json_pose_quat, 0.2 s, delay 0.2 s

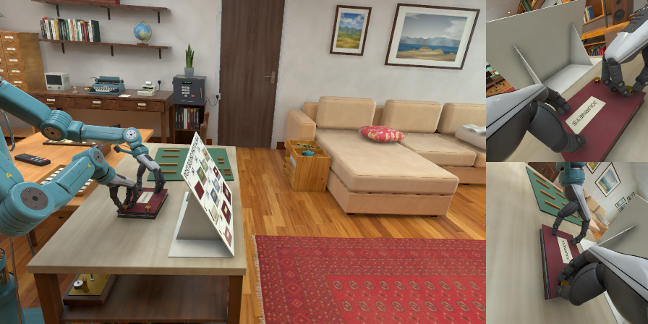R 445 -100 840, 0 0 -100, 96 27 0, 8, tips 15 35 123, 24 54 125, 6 61 125. L 552 -7 842, -21 -27 -94, -67 74 -6, 55, tips 18 -13 124, 21 -83 125, 5 -83 125. Base. Camera 293 -1109 1388, 49 79 -36, 86 -51 6
{"right": {"position": [0.445, -0.100, 0.840], "rotation": [0.001, -0.604, -0.797, 0.001], "gripper": 0.008, "thumb": [0.015, 0.035, 0.123], "index": [0.024, 0.054, 0.125], "middle": [0.006, 0.061, 0.125]}, "left": {"position": [0.552, -0.007, 0.842], "rotation": [0.149, 0.346, -0.922, 0.091], "gripper": 0.055, "thumb": [0.018, -0.013, 0.124], "index": [0.021, -0.083, 0.125], "middle": [0.005, -0.083, 0.125]}, "base": [0.000, 0.000, 0.000]}

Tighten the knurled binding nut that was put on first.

{"right": {"position": [0.445, -0.101, 0.841], "rotation": [-0.001, -0.878, -0.478, 0.002], "gripper": 0.000, "thumb": [0.018, 0.055, 0.116], "index": [0.022, 0.045, 0.121], "middle": [0.006, 0.048, 0.119]}, "left": {"position": [0.550, -0.005, 0.835], "rotation": [0.150, 0.346, -0.922, 0.088], "gripper": 0.059, "thumb": [0.015, -0.010, 0.124], "index": [0.021, -0.084, 0.125], "middle": [0.004, -0.083, 0.125]}}
